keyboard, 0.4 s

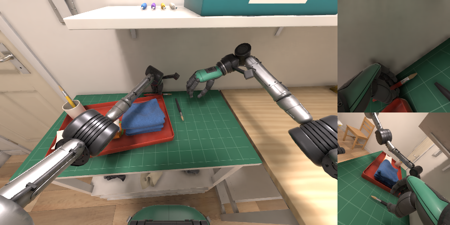R 122 319 409, -26 97 -1, -96 -26 -10, 25, tips 15 26 124, 21 67 126, 4 67 125, -13 67 121, -28 70 109. L -55 438 578, 0 100 4, 6 4 -100, 16, tips 15 -33 124, 21 -64 126, 4 -62 125, -13 -65 122, -27 -67 109. Base. Head 0 36. Camera 457, 0 73 68, 100 0 0

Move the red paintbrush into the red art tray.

L> d1 r5 z19 thumb 0 3 0 middle 0 -2 1
